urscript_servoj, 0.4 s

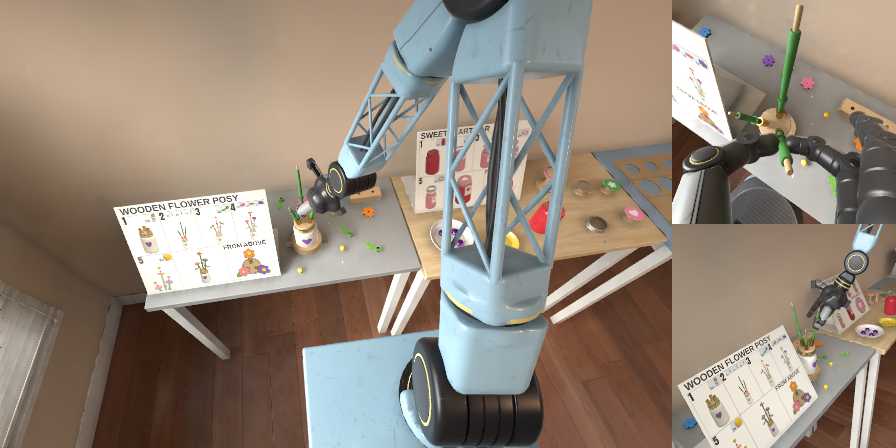R joints 8 32 22 135 -11 -13 80, 616 177 223, 42 30 -85, 51 -86 -5, 4, tips 0 -17 157, 30 94 177, 0 11 159, -30 102 174. Torso joints 659. Base. Camera 12 194 980, 57 -8 -82, -13 -99 0
servoj([0.1368, 0.5522, 0.3881, 2.3551, -0.1846, -0.2299, 1.3884])
rq_move(248)
set_thumb([0.000, -0.017, 0.157])
set_index([0.030, 0.094, 0.177])
set_middle([0.000, 0.011, 0.159])
set_ring([-0.030, 0.102, 0.174])
set_torso([0.659])
set_base([0.000, 0.000, 0.0000])

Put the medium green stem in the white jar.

servoj([0.1173, 0.5744, 0.3716, 2.3487, -0.1745, -0.2479, 1.3787])
rq_move(255)
set_thumb([0.000, -0.010, 0.154])
set_middle([0.000, 0.001, 0.153])
set_ring([-0.030, 0.108, 0.169])
set_base([0.000, 0.000, -0.0001])
